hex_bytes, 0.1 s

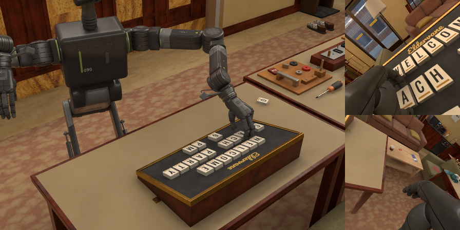R -570 779 1232, 0 100 0, 22 0 -97, 96, tips 15 -12 123, 21 106 124, 4 106 125, -13 107 122, -28 104 102. L 263 914 1251, 17 97 -19, -61 26 75, 40, tips 15 -16 124, 24 -71 125, 6 -72 125, -10 -42 56, -22 -42 51. Base. Camera 996, 0 55 83, 100 0 0

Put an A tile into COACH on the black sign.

8008008008008008000008008008008008008008008008008008008008008008008028057F1800800800BAE8018468138027D980B8037D980B800800800800800800800800800
